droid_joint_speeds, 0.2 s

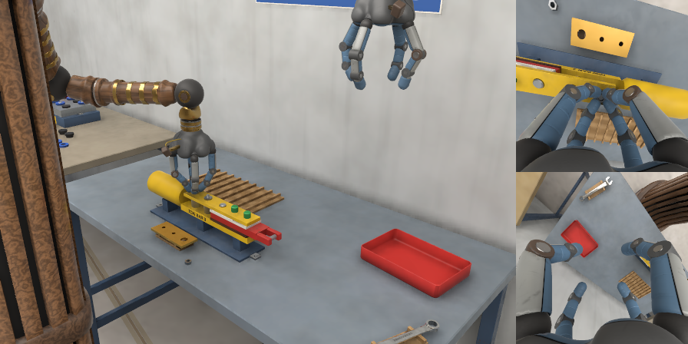R joints 72 88 -84 120 92 -96 -42, 569 -377 525, 0 0 -100, 0 100 0, 102, tips 0 -61 179, 61 0 179, 0 61 179, -61 0 179. L joints 66 44 -115 115 39 -92 26, 471 154 135, -1 -1 -100, -84 54 0, 11, tips 0 14 178, 17 2 179, 1 -17 179, -15 1 179. Torso joints 634. Base. Camera -339 -927 735, 65 65 -38, 71 -71 0

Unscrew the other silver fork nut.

[0.00, 0.00, 0.00, 0.00, 0.00, 0.00, 0.00, 0.48, 0.000, 0.000, 0.000, 0.000, 0.000, 0.000, 0.000, 0.000, 0.000, 0.000, 0.000, 0.000, 0.41, -0.56, 0.10, 0.01, -0.46, -0.37, 1.54, 1.00, 0.000, 0.005, 0.006, 0.002, -0.006, -0.003, 0.000, 0.000, 0.000, 0.001, -0.006, 0.004, 0.000, 0.000, 0.000, 0.00]
